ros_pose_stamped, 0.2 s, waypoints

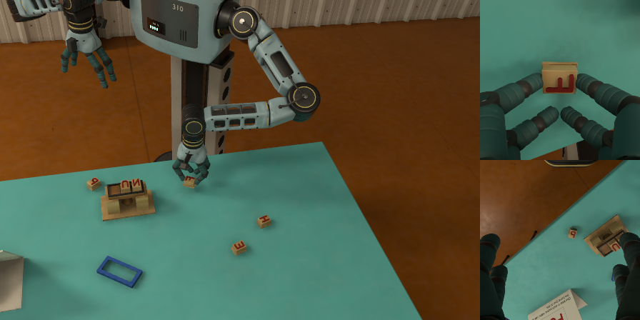R 403 -80 339, 0 0 -100, 0 100 0, 112, tips 19 -66 131, 19 66 131, -19 66 131, -19 -66 131. L 355 220 48, 0 0 -100, 19 -98 0, 27, tips 19 21 131, 19 -22 131, -19 -9 127, -19 8 127. Base. Camera 1229 687 1110, -67 -24 -70, -42 90 9
right_pose: {position: {x: 0.4034, y: -0.0796, z: 0.3390}, orientation: {x: 0.000, y: -1.000, z: 0.001, w: 0.001}}
right_gripper: {position: 0.1117}
right_thumb: {thumb_x: 0.0186, thumb_y: -0.0658, thumb_z: 0.1312}
right_index: {index_x: 0.0186, index_y: 0.0657, index_z: 0.1312}
right_middle: {middle_x: -0.0186, middle_y: 0.0657, middle_z: 0.1312}
right_ring: {ring_x: -0.0186, ring_y: -0.0657, ring_z: 0.1312}
left_pose: {position: {x: 0.3548, y: 0.2198, z: 0.0483}, orientation: {x: -0.995, y: -0.097, z: -0.002, w: 0.000}}
left_gripper: {position: 0.0271}
left_thumb: {thumb_x: 0.0186, thumb_y: 0.0210, thumb_z: 0.1306}
left_index: {index_x: 0.0186, index_y: -0.0223, index_z: 0.1306}
left_middle: {middle_x: -0.0186, middle_y: -0.0087, middle_z: 0.1270}
left_ring: {ring_x: -0.0186, ring_y: 0.0084, ring_z: 0.1270}
base: {forward: 0.0000, left: 0.0000, turn_left: 0.000}

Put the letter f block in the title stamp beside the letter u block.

right_pose: {position: {x: 0.4035, y: -0.0796, z: 0.3391}, orientation: {x: 0.000, y: -1.000, z: 0.000, w: 0.000}}
left_pose: {position: {x: 0.3547, y: 0.2193, z: 0.1041}, orientation: {x: -0.995, y: -0.097, z: 0.000, w: 0.001}}
left_gripper: {position: 0.0124}
left_thumb: {thumb_x: 0.0186, thumb_y: 0.0175, thumb_z: 0.1300}
left_index: {index_x: 0.0186, index_y: -0.0163, index_z: 0.1296}
left_middle: {middle_x: -0.0186, middle_y: -0.0168, middle_z: 0.1295}
left_ring: {ring_x: -0.0186, ring_y: 0.0165, ring_z: 0.1295}
base: {forward: 0.0001, left: 0.0003, turn_left: 0.000}
